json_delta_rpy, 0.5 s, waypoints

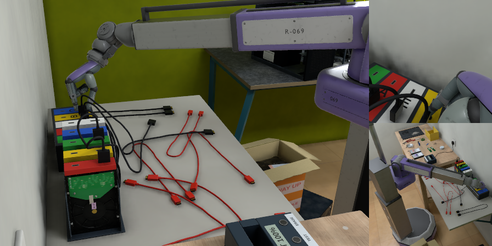R 558 -587 108, 10 37 -92, 97 -26 1, 1, tips 19 33 121, 16 65 123, 7 33 70, -8 29 64, -17 31 56. Base. Camera 971 518 604, -52 -74 -43, -82 57 2

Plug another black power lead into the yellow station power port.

{"arm": {"position": {"x": -0.3, "y": 1.2, "z": -8.9}, "rotation": {"roll": -0.5, "pitch": 0.6, "yaw": -1.8}, "grip": 0.00, "thumb": {"thumb_x": 2.0, "thumb_y": 38.9, "thumb_z": -23.0}, "index": {"index_x": 7.5, "index_y": -42.1, "index_z": -20.0}, "middle": {"middle_x": -0.1, "middle_y": 0.0, "middle_z": 0.6}, "ring": {"ring_x": -0.3, "ring_y": 0.9, "ring_z": -0.1}, "little": {"little_x": 0.2, "little_y": 0.1, "little_z": 1.0}}, "base": {"forward": 0.0, "left": -0.1, "turn_left": 0.0}}
